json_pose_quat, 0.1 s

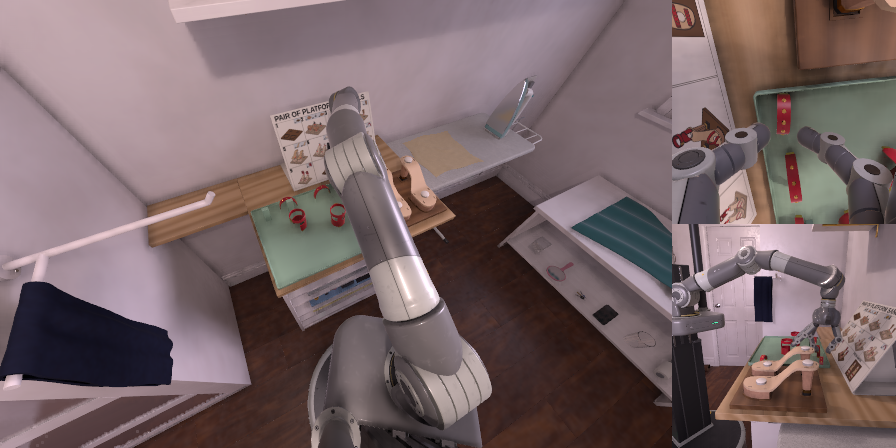R 729 244 80, -5 -2 -100, -90 -44 5, 26, tips 0 -26 176, 30 122 159, 0 23 178, -30 125 157. Camera 12 168 756, 56 9 -82, 15 -99 0
{"arm": {"position": [0.729, 0.244, 0.080], "rotation": [0.023, 0.847, -0.530, -0.014], "gripper": 0.026, "thumb": [0.000, -0.026, 0.176], "index": [0.030, 0.122, 0.159], "middle": [0.000, 0.023, 0.178], "ring": [-0.030, 0.125, 0.157]}}

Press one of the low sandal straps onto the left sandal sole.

{"arm": {"position": [0.728, 0.245, 0.074], "rotation": [0.021, 0.847, -0.530, -0.014], "index": [0.030, 0.125, 0.156], "middle": [0.000, 0.024, 0.178], "ring": [-0.030, 0.126, 0.156]}}
